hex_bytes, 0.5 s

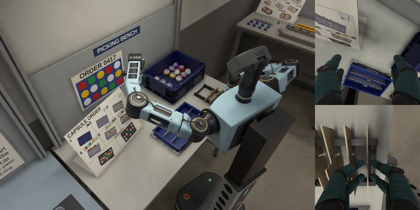R 479 1114 1114, 0 100 0, 75 0 -67, 13, tips 19 -15 131, 19 14 131, -19 14 131, -19 -14 131. L -115 910 984, 0 100 0, 29 0 96, 112, tips 18 66 131, 19 -66 131, -19 -66 131, -19 66 131. Base. Camera 1160, 0 72 69, 100 0 0

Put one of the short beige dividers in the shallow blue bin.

800800800800800800FFF8008817F480078A801800789801800875801800800800800800800000800800800800800800800800800800800800800800800
